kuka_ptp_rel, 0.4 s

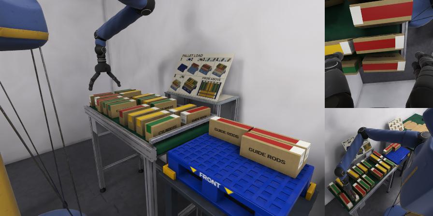R joints 80 15 -107 97 -72 -12 27, 675 44 142, 0 -1 -100, -80 59 -1, 152, tips 0 -105 168, 15 104 169, -15 104 169. Torso joints 920. Base. Camera -343 -879 372, 87 39 -30, 41 -91 -2

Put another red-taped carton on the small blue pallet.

PTP_REL {A1 -0.75, A2 -5.62, A3 0.30, A4 -6.65, A5 0.49, A6 1.50, A7 -5.90}
